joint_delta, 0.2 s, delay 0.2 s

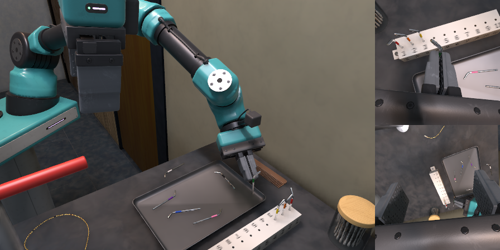R joints -16 52 33 -24 105 -40, 753 -216 400, -9 -10 -99, -79 62 1, 94. L joints -9 65 54 30 25 102, 895 46 108, 57 -55 -61, -77 -61 -17, 2. Camera 992 -433 530, -40 75 -53, 88 47 0

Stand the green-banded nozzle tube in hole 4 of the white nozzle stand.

R500500501500500500500 L496551438657411525498
